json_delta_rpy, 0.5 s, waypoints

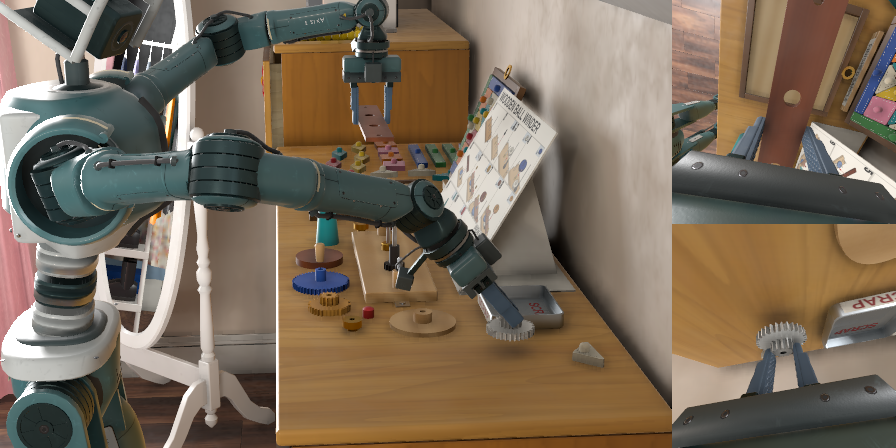R 657 -295 1088, 65 -2 -76, 1 100 -2, 25. L 524 417 1231, -1 0 -100, 100 0 -1, 51. Base. Camera 333 -1754 1660, 5 96 -28, 100 -6 -1

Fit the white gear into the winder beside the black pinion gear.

{"right": {"position": {"x": -85.0, "y": 155.9, "z": 51.3}, "rotation": {"roll": -0.1, "pitch": 0.0, "yaw": 0.0}, "grip": 0.00}, "left": {"position": {"x": 0.1, "y": 0.4, "z": 0.0}, "grip": 0.38}, "base": {"forward": -0.1, "left": 0.2, "turn_left": 0.0}}
